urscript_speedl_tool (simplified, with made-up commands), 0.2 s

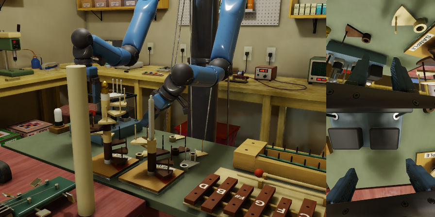R -295 276 1150, 0 100 0, 87 0 -49, 94. L -56 342 1079, -54 80 26, -44 0 -90, 42. Camera 461, 0 26 96, 100 0 0

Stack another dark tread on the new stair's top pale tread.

right: speedl(in_tool([0.000, 0.000, 0.000, 0.00, 0.00, 0.00]), a=5)
right: rq_move(0)
left: speedl(in_tool([-0.029, -0.054, 0.069, 0.44, 0.01, 0.58]), a=5)
left: rq_move(141)
